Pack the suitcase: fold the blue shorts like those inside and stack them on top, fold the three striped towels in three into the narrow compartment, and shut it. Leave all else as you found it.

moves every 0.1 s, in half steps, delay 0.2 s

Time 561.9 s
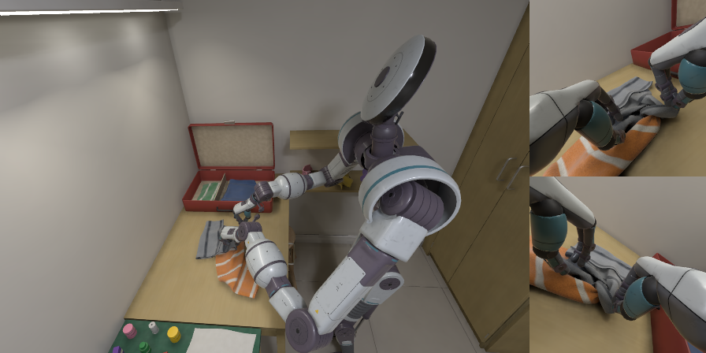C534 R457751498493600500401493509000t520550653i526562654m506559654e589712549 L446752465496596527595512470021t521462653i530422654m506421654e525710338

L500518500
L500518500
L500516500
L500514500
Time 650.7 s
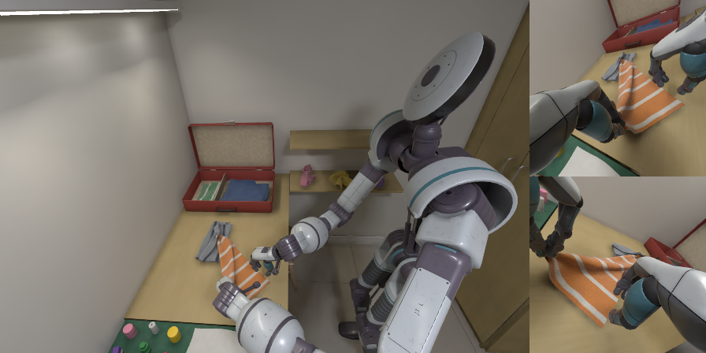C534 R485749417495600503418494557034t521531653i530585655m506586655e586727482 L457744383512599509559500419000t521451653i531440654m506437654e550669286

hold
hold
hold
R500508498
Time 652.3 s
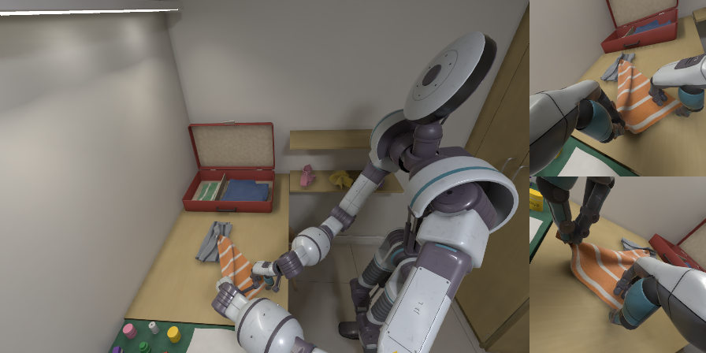C534 R485761410494600504419493558033t521532653i530585655m506586655e588728477 L457744383512599509558500419000t521451653i531440654m506437654e550669287

R498508502t500504500i500495500m500495500
R495508503502500502500t500503501i500495500
Rt500504500i500495500m500495500
R495510505503500503500t501506500i500495500m500495500
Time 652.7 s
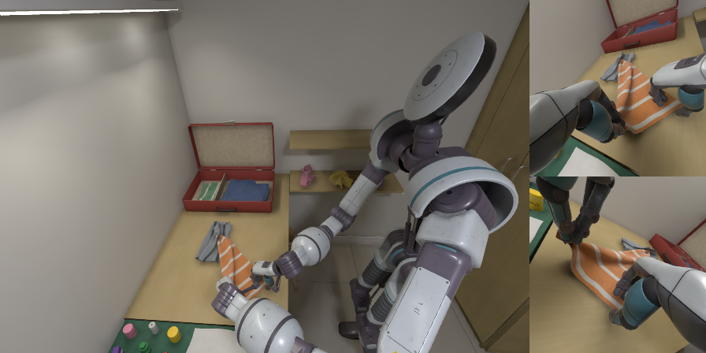C534 R485761409494600503419494558030t521532653i530582655m506583655e588728477 L457744383512599509558500419000t521451653i531440654m506437654e550669287

R493510505505500505500t501507500i500495500m500495500
R492510506i500494500m500495500
Rt501508500i500494500m500495500
R494512507t501509499i500494500m500495500
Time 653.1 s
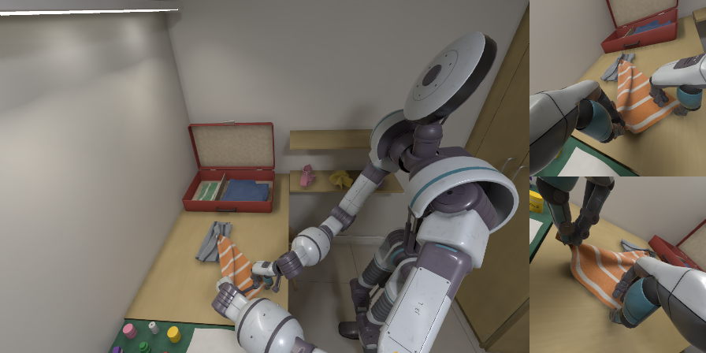C534 R484761410493600504419492557023t520533654i530576655m506577655e587728477 L457744383512599509558500419000t521451653i531440654m506437654e550669287

R492512506503500503500t501510499i500494500m500495500
R492512508t501510499i500494500m500494500
R492512506t501508499i500494499m500494499
R494512507t501508499i500493499m500494499
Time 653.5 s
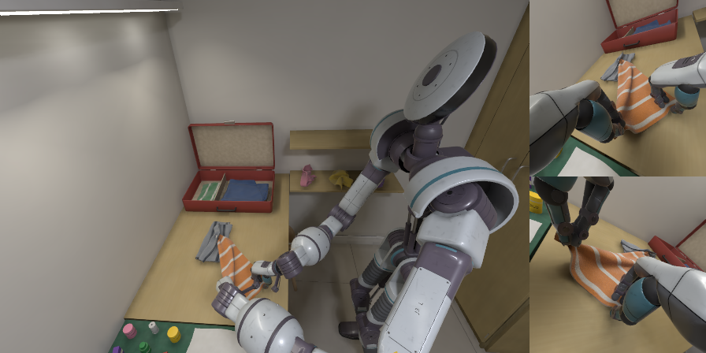C534 R484761410492600505419491557011t521539654i530569655m506571655e587728477 L457744383512599509558500419000t521451653i531440654m506437654e550669287

Rt501508499i500494499m500495499
R497512505m500495500
Rt500508499m500495500
Rt501509498i500496499m500498499
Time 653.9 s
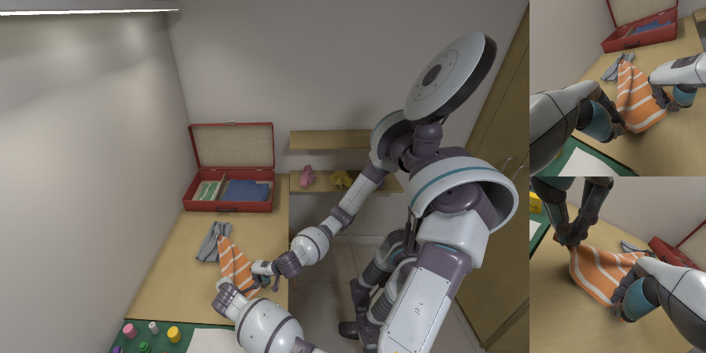C534 R483761411492600505419491557001t521543654i530563655m506565655e587728477 L457744383512599509558500419000t521451653i531440654m506437654e550669287

Rt502520494i499489496m500495497
Rt503530489i498482492m501492495
Rt504532487i498481491m501490495
Rt504530488i497485493
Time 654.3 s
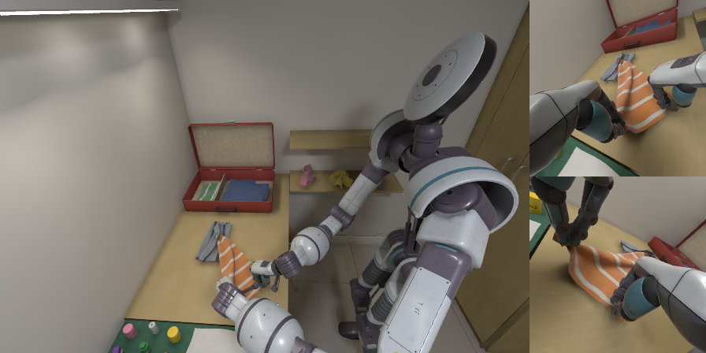C534 R483761411492600505419491557000t521545654i532559654m506563654e587728477 L457744383512599509558500419000t521451653i531440654m506437654e550669287

Ri495491495
Ri497488494
Ri500485493
hold
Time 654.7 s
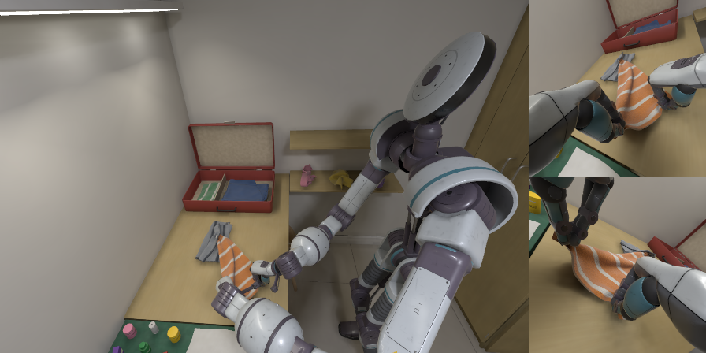C534 R483761411491599505419490557000t519548653i527558653m506564654e587728477 L457744383512599509558500419000t521451653i531440654m506437654e550669287

hold
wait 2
R500498502
R499488504
R499472504
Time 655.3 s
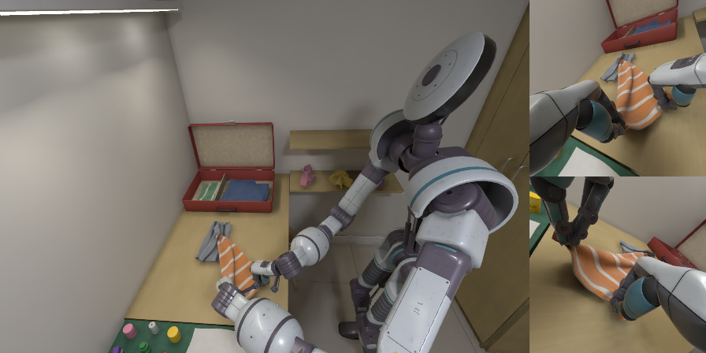C534 R483761411491599506419490557000t519548653i530557653m506564654e587728478 L457744383512599509558500419000t521451653i531440654m506437654e550669287

R499460506498500498500
R502454511495498495500e488494510
R504456517494498490500e488494516
R505462522496496491500
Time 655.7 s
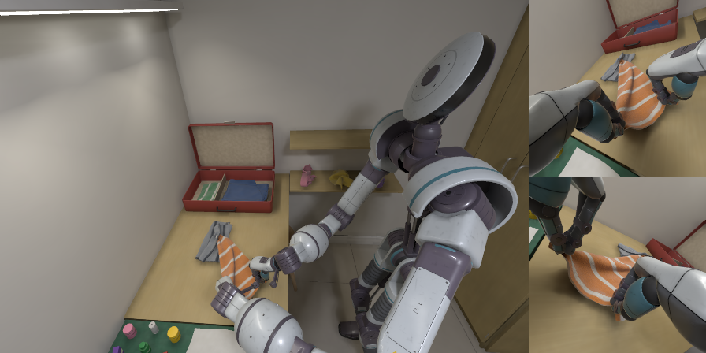C534 R483753413493600504418492557000t519548653i530557653m506564655e585727479 L457744383512599509558500419000t521451653i531440654m506437654e549669287

R503468521495496493500
R504476519495498493500
R503484513
R503494507
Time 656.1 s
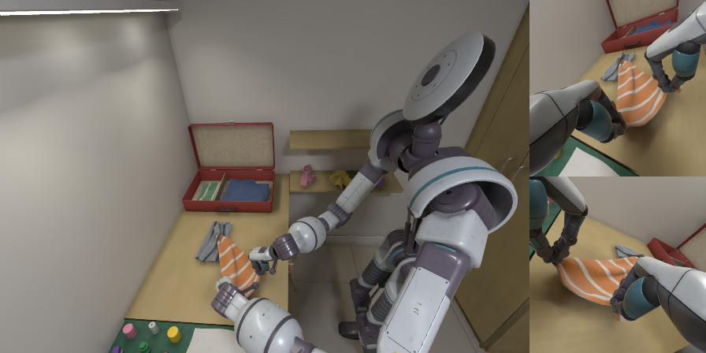C534 R484746417499600500417499555000t519548653i530557653m506564654e584726482 L457744383512599509558500419000t521451653i531440654m506437654e550669287

R502500502
hold
hold
R501488506500496500500 L501488504500496502500
R501474515500492500500 L503474507499494506500
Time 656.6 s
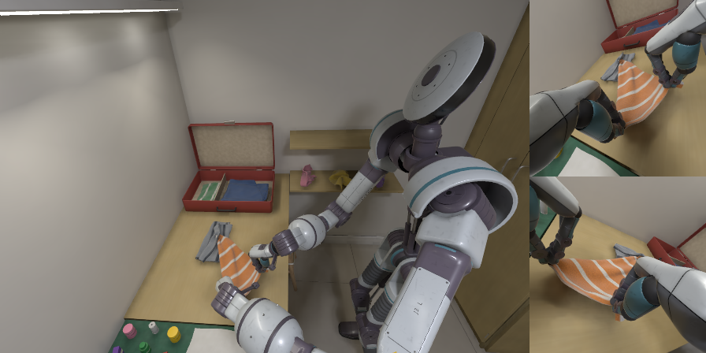C534 R484745418499600500417499555000t519548653i530557653m506564654e584726482 L457744383512599509558500419000t521451653i531440654m506437654e550669287

R500458527502488502500 L504456511496492507500
R503448533502484502500e488488546 L506448518496488509500
R500440537502482502500 L505440522495486511500
R497438540502480502500 L505436524495486511500
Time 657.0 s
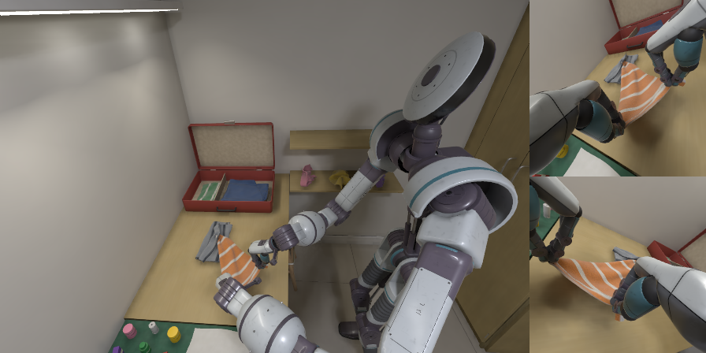C534 R484739421498600501414498550000t519548653i530557653m506564654e583725486 L457738384509599508561501421000t521451653i531440654m506437654e550667285

R495436542502480502500 L505434526495486513500
R495434542502480502500 L505434526495486513500
R493436541501484504500e483478549 L502438527500488510500
R490436545503488507500 L500438529505490507500
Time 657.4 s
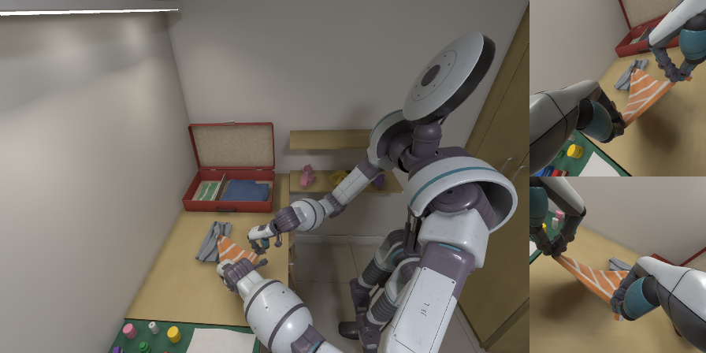C534 R483725430495600502407495537000t519548653i530557653m506564654e580722497 L457724390499600505569505428000t521451653i531440654m506437654e551663282

R486438544503490507500 L495438532505492507500
R480440543502492509500 L493440533505492507500e483490511
R476440544502492509500 L490442535505492507500
R473440545502492509500 L486442536505492507500
